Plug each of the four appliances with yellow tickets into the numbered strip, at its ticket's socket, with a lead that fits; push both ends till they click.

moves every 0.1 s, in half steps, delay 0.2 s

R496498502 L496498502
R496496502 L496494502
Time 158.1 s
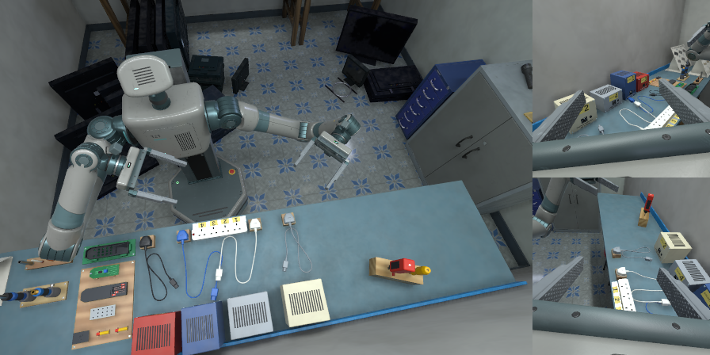C566 R431699334586550492491498400128e334719288 L542708345440507420420489559128e552771440

R496488502e500492500 L496486502e500488500
R496476502e500482500 L498474501e500476500
R497462504e500468500 L498462501e500464500
R497450504e502456499 L497450504e502452499
R499438503e502444499 L497438504e504444498
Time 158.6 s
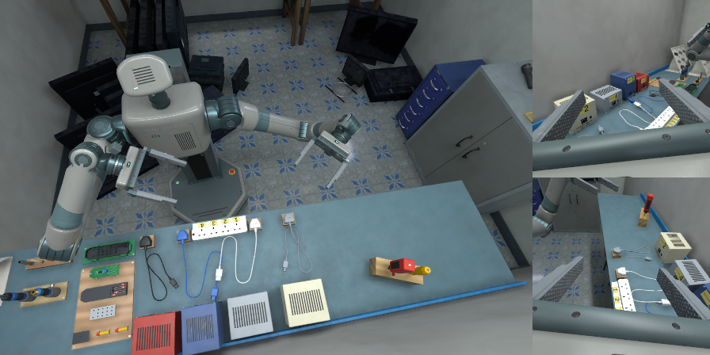C566 R431697334586550492491499400128e334716288 L542706345440507420420489559128e552768440

R498434501e502438499 L497432504e505438497
R498436501e500442500 L496436502e504440498
R496442502e500448500 L496440502e502442499
R496444502e500448500 L498442501e500444500
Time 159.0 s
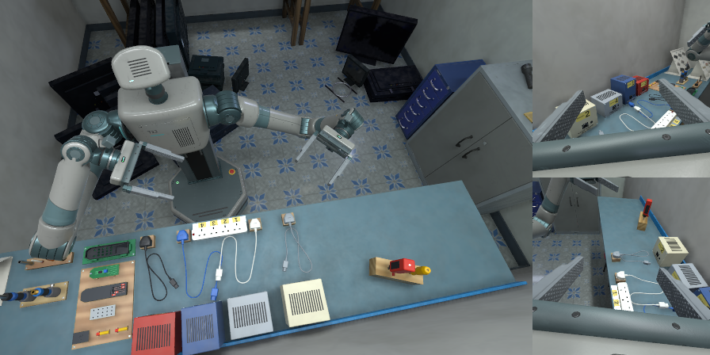C566 R431687334586550492491499400128e334706288 L542697345440507420420489559128e553759439

R496442502e500448500 L498442501e500444500
R496442502e500446500 L498440501e502442499
R496444502e502448499 L496442502e499446498
R496442502e502448499 L496442502e499444498
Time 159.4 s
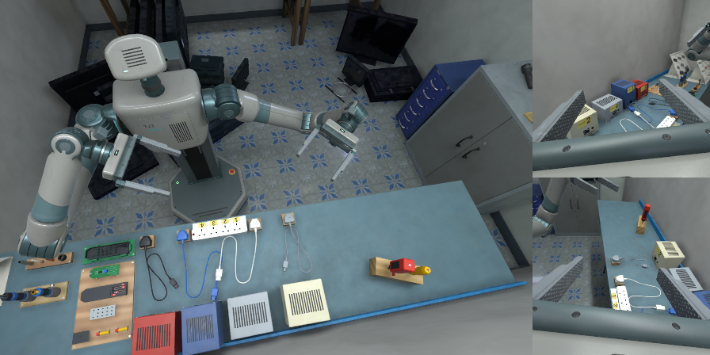C566 R431678334586550492491499400128e334697288 L542688345440507420420489559128e553750439

R497442504e502446499 L496442502e499444498
R497440504e500446500 L496440502e500442500
R497440504e500446500 L497440504e502442499
R496444502e500450500 L497442504e500444500
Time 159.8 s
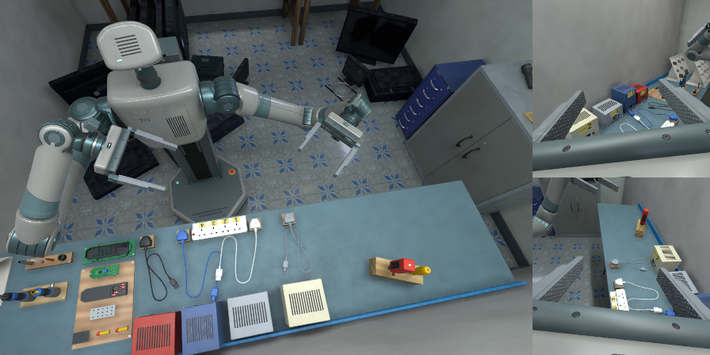C566 R431669334586550492491499400128e334688288 L542678345440507420420489559128e553741439

R496442502e500448500 L497442504e500444500
R496444502e500450500 L496442502e500444500
R496444502e500448500 L496442502e500444500
R496442502e500448500 L496442502e501444497
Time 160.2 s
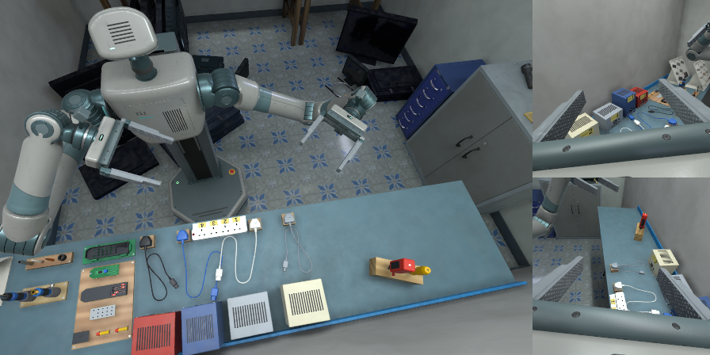C566 R431659334586550492491499400128e334679288 L542668345440507420420489559128e553732440

R496444502e500448500 L496442502e499444498
R496444502e500450500 L496444502e499444498
R497450504e500454500 L496448502e496448500
R497458504e500464500 L496458502e494456501
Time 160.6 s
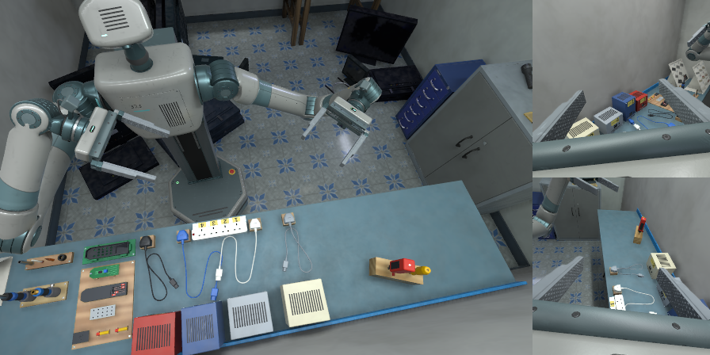C566 R431651334586550492491499400128e334670288 L542660345440507420420489559128e553723439

R497472504e500476500 L496470502
R496484502
hold
hold
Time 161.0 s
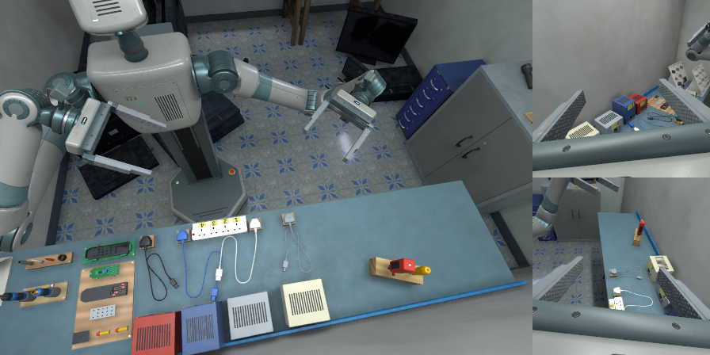C566 R431645334586550492491499400128e334665288 L542654345440507420420489559128e552717440

hold
L497496504
hold
hold
B500501504
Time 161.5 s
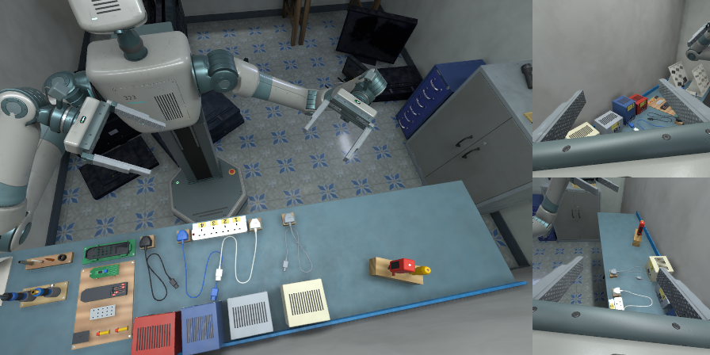C566 R431644334586550492491499400128e334664288 L542654345440507420420489559128e552717440

B500503515
R499498503 B501506529
B501510543
B502513554
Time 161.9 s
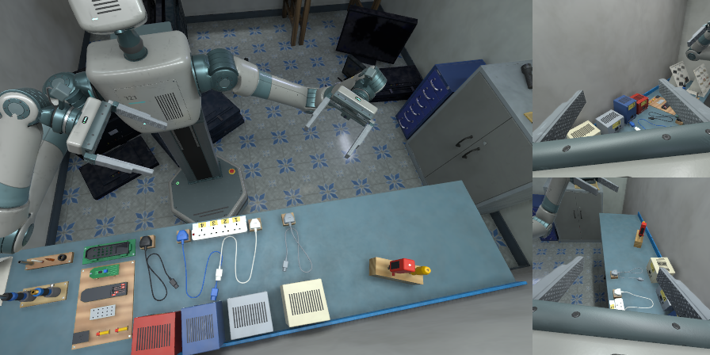C566 R435644335587549495495499400128e341664285 L546654351443507418418489556128e553717446

B501515564
B501516572
B501517577
B502517579
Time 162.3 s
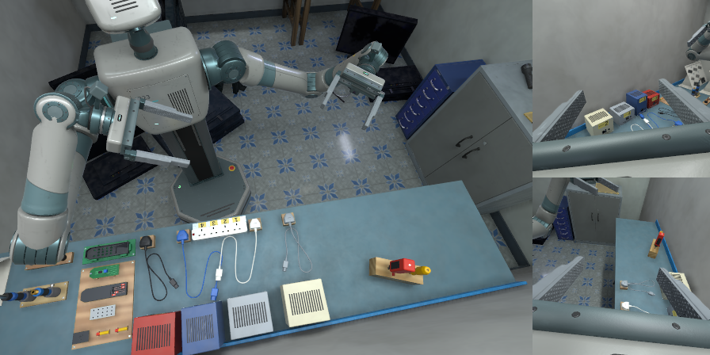C566 R460644346586550513516499401128e372664278 L565654384461507408408488538128e553717473

B501517579
B501517576
B501515571
B502513562
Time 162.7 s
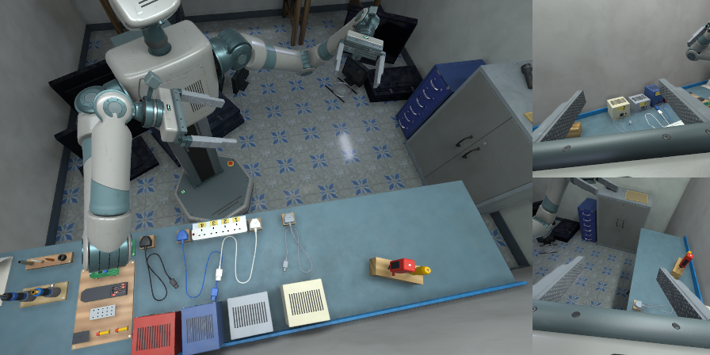C566 R481644360582550529535499406128e412664277 L576654418480507402403488519128e545717508

B501511552
B501509539
B500506526
L495496498 B500503512
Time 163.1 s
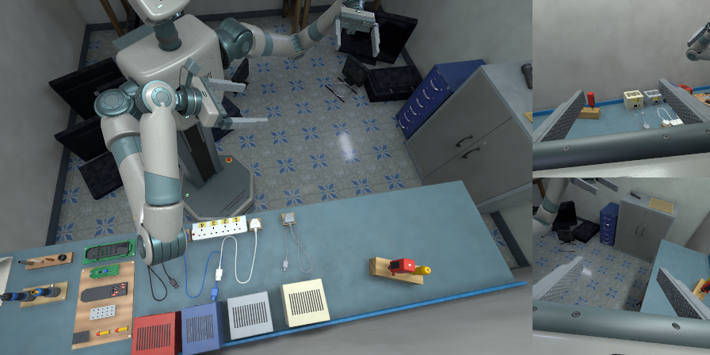C566 R495644375576550542549499413128e440664281 L580654446495507400401488504128e536717530

hold
hold
hold
hold
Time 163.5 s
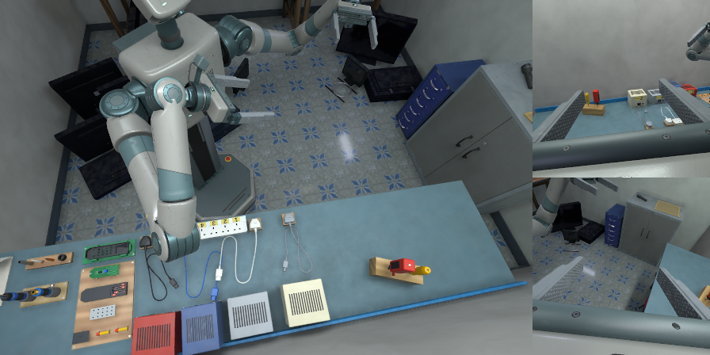C566 R496644377575550543550499414128e443664282 L580654450497507400401489502128e534717533

hold
hold
hold
hold
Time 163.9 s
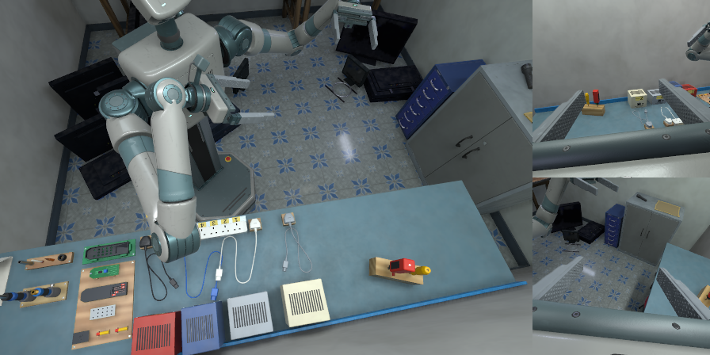C566 R496644377575550543550499414128e444664282 L580654450497507400401489502128e534717533

hold
R496498502
R496500506500496500500
R495500513502492499500
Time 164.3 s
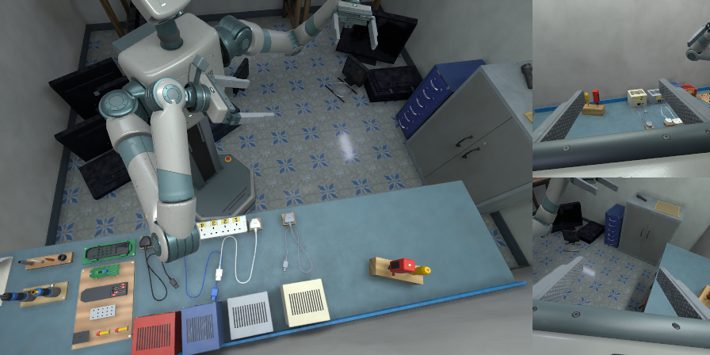C566 R496644377575550543550499414128e444664282 L580654450497507400401489502128e534717533

R491502519504486498500e502524504
R488502527505480496500e496528502
R486502535506474495500e496538502
R483500543508470494500e500542504
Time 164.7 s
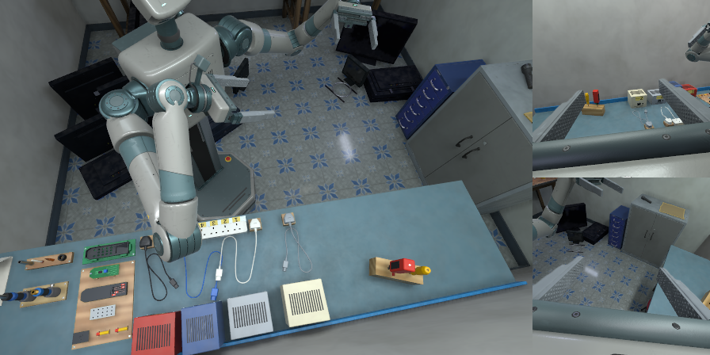C566 R496645379573549548556499417128e444667283 L580654450497507400401489502128e534717533

R479496550512466492500e501552506
R477492555515462489500e499560507
R473486557517458485500e498568510
R471478556522456481500e497576512
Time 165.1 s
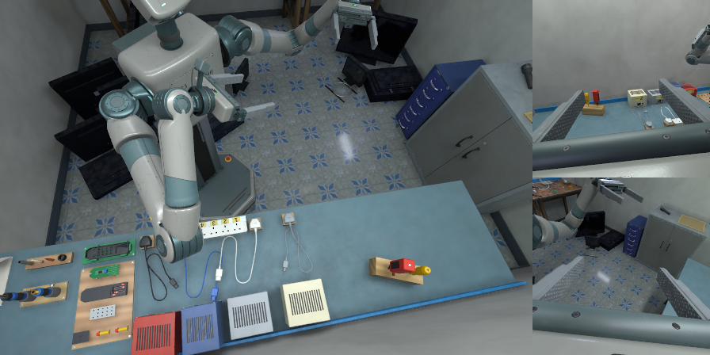C566 R493645387565543563570501428128e444674283 L580654450497507400401489502128e534717533

R467468553527454478500e497584517
R466456549534456473500e493588519
R468444539538458469500e490592520
R468432526546464465500e485596525
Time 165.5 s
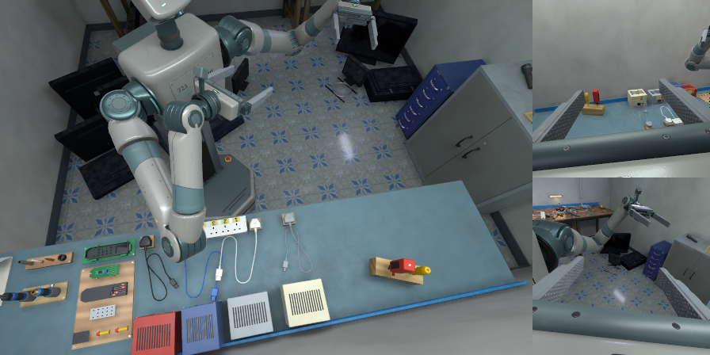C566 R489640396550527582585501448128e443686285 L580654450497507400401489502128e534717533

R471422509553470462500e480602529
R478412490558476460500e478608532
R488408466564486457500e474610539
R501406440570496456500e470610545
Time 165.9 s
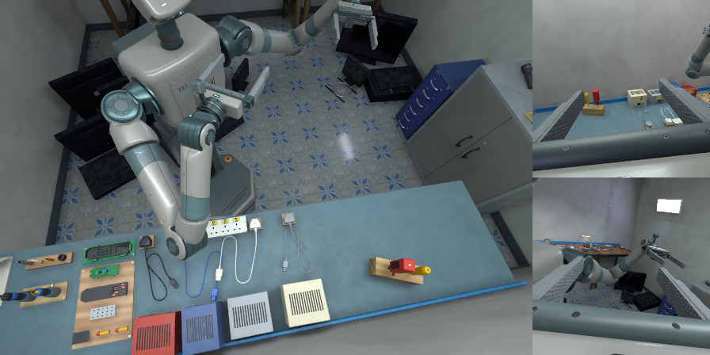C566 R484627398534489593593493465128e440700289 L580654450497507400401489502128e534717533

R514410412574508459500e466614549
R528420385577520462500e461612553
R542436357580532467500e457610560
R557460332579546476500e451610565
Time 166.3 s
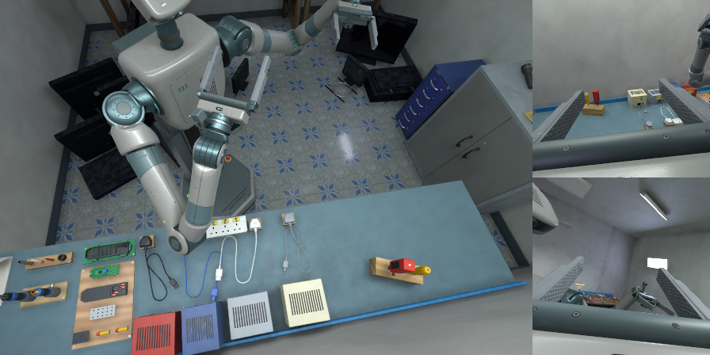C566 R486615387530452582591488460128e435717296 L580654450497507400401489502128e534717533

R570490309579556485500e446608569
R580526293576566498500
R588568281573574510500e439598577
R589610278568580523500
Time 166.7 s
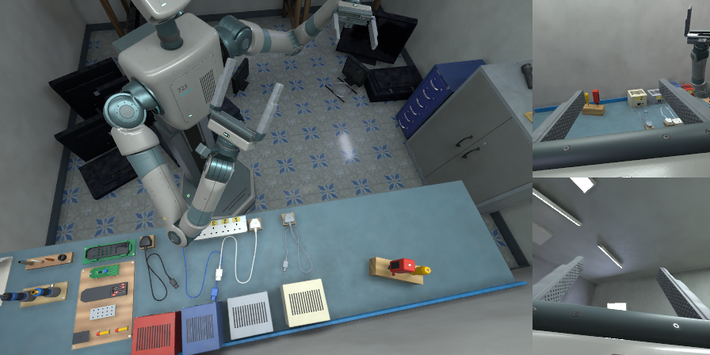C566 R497611358541420544575502434128e426734305 L580654450497507400401489502128e534717533

R588652281563582537500e433588584
R579694291558582548500e431580585
R566732306551580562500e429574590
R547764326545576572500e428566587
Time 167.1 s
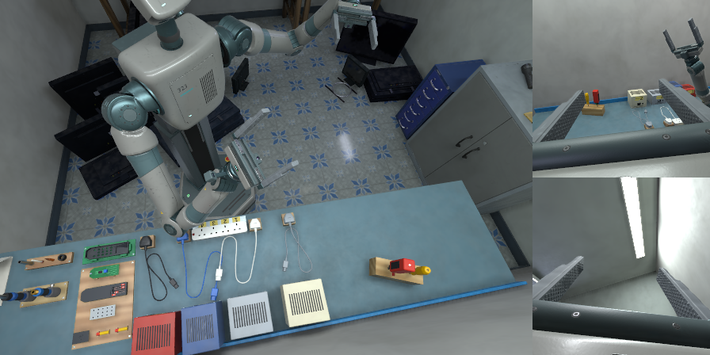C566 R512632323562422491537539415128e415748318 L580654450497507400401489502128e534717533

R523776341539572579500e432554580
R493768351534570579500e443544573
R460746358529570577500e459534563
R430726365526570574500e469526556
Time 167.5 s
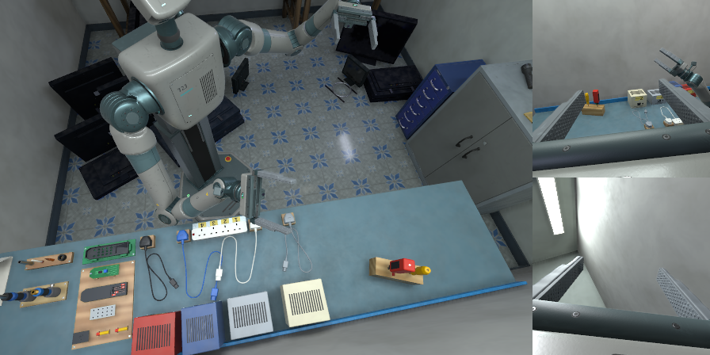C566 R518674296574458448481561423128e403758331 L580654450497507400401489502128e534717533

R409710379523568573500e475522551
R392700396524564570500e479520550
R381690419524558570500e481518549
R372678438524552566500e482516546
